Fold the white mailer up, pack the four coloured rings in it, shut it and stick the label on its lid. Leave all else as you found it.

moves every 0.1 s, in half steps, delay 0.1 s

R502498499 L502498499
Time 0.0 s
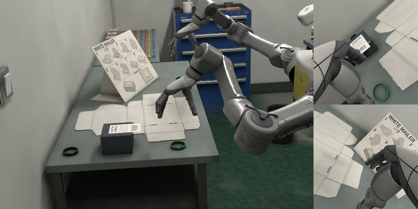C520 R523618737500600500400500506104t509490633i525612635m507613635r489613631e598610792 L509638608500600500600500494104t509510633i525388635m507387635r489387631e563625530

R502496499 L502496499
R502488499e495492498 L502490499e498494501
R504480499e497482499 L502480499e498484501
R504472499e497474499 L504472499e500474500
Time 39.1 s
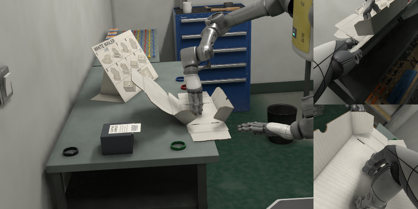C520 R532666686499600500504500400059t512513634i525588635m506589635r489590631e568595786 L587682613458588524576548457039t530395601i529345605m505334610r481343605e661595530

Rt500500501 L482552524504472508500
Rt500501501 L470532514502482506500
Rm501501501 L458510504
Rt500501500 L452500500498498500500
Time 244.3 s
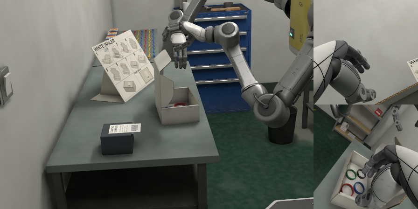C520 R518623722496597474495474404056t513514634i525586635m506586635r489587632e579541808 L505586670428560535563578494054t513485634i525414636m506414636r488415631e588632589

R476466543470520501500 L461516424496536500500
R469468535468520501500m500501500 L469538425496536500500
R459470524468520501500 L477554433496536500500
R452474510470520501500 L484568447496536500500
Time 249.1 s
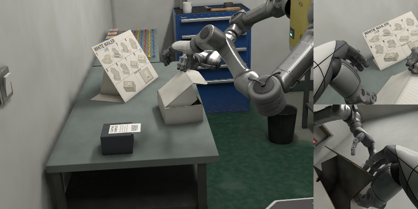C520 R521635713455550426491415448055t513518634i525593636m506586635r489584632e604600818 L514614678481589541585536461059t512487634i525411636m506411635r488411631e579614573

L541530528493488468500
Rt500499500 L535536517493488468500
L526536507495490472500
Rt499496500i500495500m500502500r500506500 L514522501497494482500
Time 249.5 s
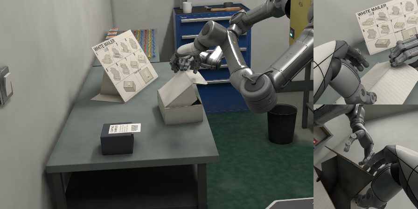C520 R521635713455550426491415448057t513517634i525593636m506587635r489584632e604600818 L523622684503593536595509469059t512487634i525411636m506411635r488411631e575615582

Ri500494500
Ri500493499
Ri499492499
L502500498
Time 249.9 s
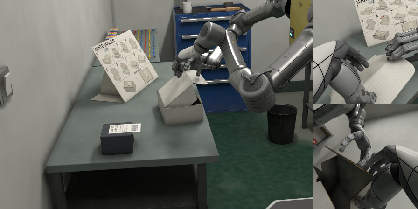C520 R521635713455550426491415449061t512513634i525592635m506588635r489589632e604600818 L525624684507593535596504471059t512487634i525411636m506411635r488411631e575615583

Ri499492500 L506504500502500494500
R502498502 L510506500502500488500
R506490510i499492500 L512508500503498486500
R511482516 L512508500500498488500
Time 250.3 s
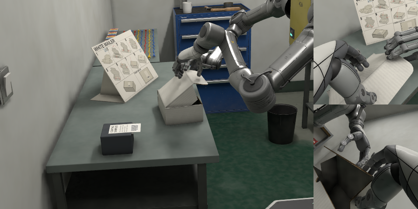C520 R521635714455550426491415448060t512513634i525590635m506589635r489589632e604599818 L526625685511593536596500471059t512487634i525411636m506411635r488411631e575615583

R513476521i500495500 L508504498500500492500
R509472520502498500500i500498500
R487460513512492494500i500503500
R460450506524488489500i500505500
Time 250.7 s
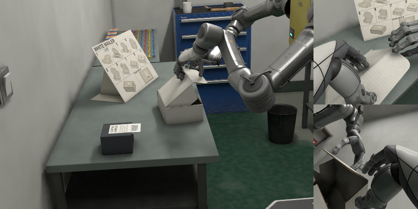C520 R523630719456552426491416447056t512513634i524583635m506589635r489589632e605590822 L527626685517592536596494471060t512487634i525411636m506410635r488411631e575615583

R444452498531486485500 Lm501502500
R442464490531486485500i500503500 L502500498
R443478476531488485500
R444490460531488485500
